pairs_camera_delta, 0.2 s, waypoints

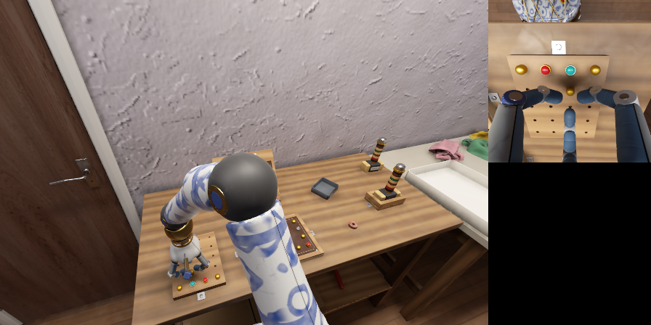R -173 340 702, 1 82 57, -98 -12 18, 25, tips 0 -20 133, 18 10 133, -18 10 133. Base. Camera 729, 0 -82 -57

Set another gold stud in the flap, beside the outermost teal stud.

position x=-1 y=+1 z=+0 rotation rx=+0.0 ry=+0.1 rz=+0.0 grip=-1 thumb thumb_x=+0 thumb_y=+0 thumb_z=+0 index index_x=+0 index_y=+0 index_z=+0 middle middle_x=+0 middle_y=+0 middle_z=+0 | base forward=+0 left=+0 turn_left=+0.0
